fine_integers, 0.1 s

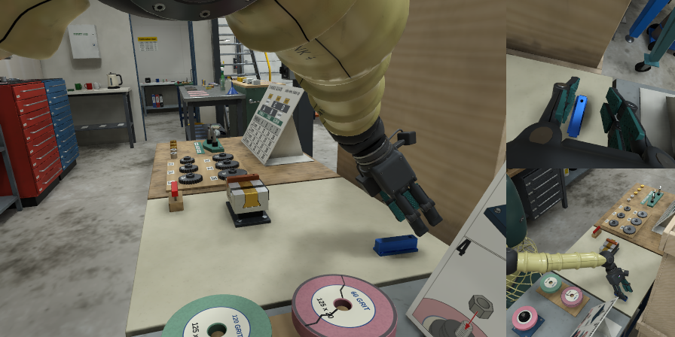R 957 -378 80, 53 -27 -81, -45 -89 0, 49. Camera 394 -668 357, 54 78 -30, 81 -58 -3
95659,-37812,7963,27773,-6581,9068,4889

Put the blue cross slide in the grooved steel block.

93877,-36158,8010,27908,-6339,8970,4890
